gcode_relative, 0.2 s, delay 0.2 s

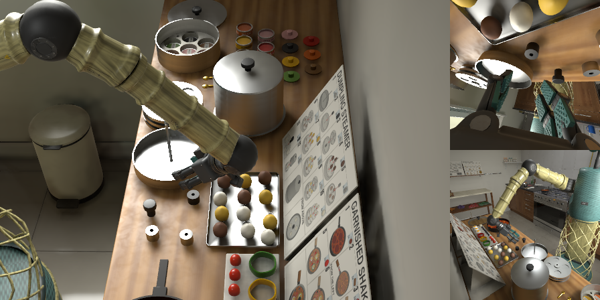R 767 -348 113, -41 59 -70, -82 -57 0, 56. Camera 621 -1546 1348, 14 70 -70, 97 -24 -5

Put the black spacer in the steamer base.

G91 G1 X0.0 Y0.1 Z-6.9
